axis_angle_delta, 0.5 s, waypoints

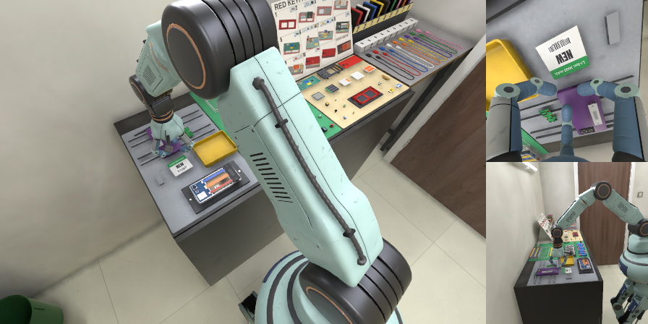R 545 77 35, 2 -1 -100, 78 62 1, 35, tips 0 -26 132, 22 13 133, -22 13 132. Camera 29 169 643, 47 -33 -82, -57 -82 0

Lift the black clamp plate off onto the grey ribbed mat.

position: -8.9 -4.6 0.3; rotation: -0.02 -0.02 1.00 37.3; gripper: 3.5; index: 0.0 0.0 0.0; middle: 0.0 0.0 0.0
